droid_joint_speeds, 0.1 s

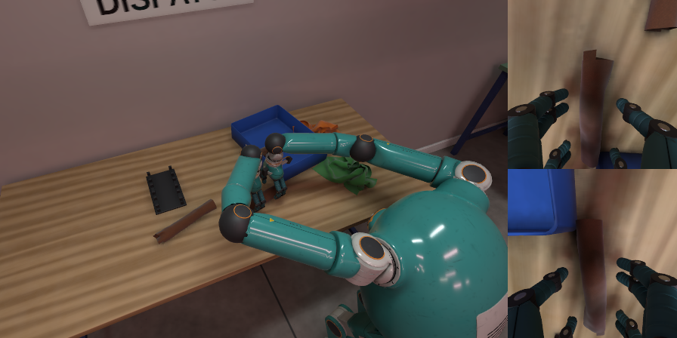R joints 118 1 -65 39 82 -95 -120, 528 173 52, 3 -1 -100, -100 -5 -3, 70, tips 0 -44 145, 12 43 146, -12 43 147. L joints 117 77 -94 100 -77 78 49, 521 273 51, 1 -1 -100, 100 6 1, 69, tips 0 44 146, 12 -42 147, -12 -43 147. Torso joints 411. Base. Camera -80 675 977, 57 -39 -72, -56 -83 1

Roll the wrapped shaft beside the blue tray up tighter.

[-0.10, -0.03, -0.05, 0.05, -0.07, 0.05, 0.01, 0.44, 0.000, 0.000, 0.000, 0.000, 0.000, 0.000, 0.000, 0.000, 0.000, -0.09, -0.03, -0.02, 0.02, -0.06, -0.10, 0.08, 0.45, 0.000, 0.000, 0.000, 0.000, 0.000, 0.000, 0.000, 0.000, 0.000, 0.000, 0.000, 0.000, 0.00]
